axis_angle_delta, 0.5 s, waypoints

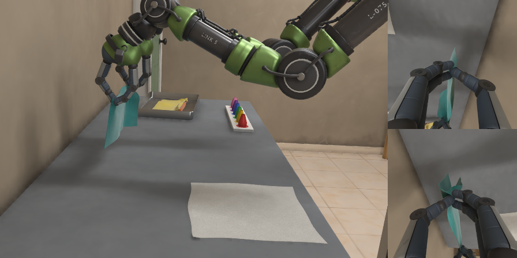R 741 -94 196, 13 0 -99, -99 5 -13, 0, tips 0 -5 142, 12 8 145, -12 6 144. L 740 101 194, 14 0 -99, 99 6 14, 0, tips 0 5 141, 12 -6 143, -12 -7 144. Base. Camera 515 1011 397, 4 -96 -28, -100 -5 5

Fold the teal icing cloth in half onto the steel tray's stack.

right position: 0.0 -0.1 0.0; rotation: 0.98 0.19 -0.05 0.1; thumb: 0.0 2.1 -1.3; index: 0.0 -1.8 -0.9; middle: 0.0 -1.6 -0.8
left position: 0.0 -0.1 0.0; rotation: 0.96 0.29 0.02 0.1; thumb: 0.0 -1.9 -1.1; index: 0.0 1.4 -0.7; middle: 0.0 1.5 -0.7
base: 1.3 -15.4 -0.4
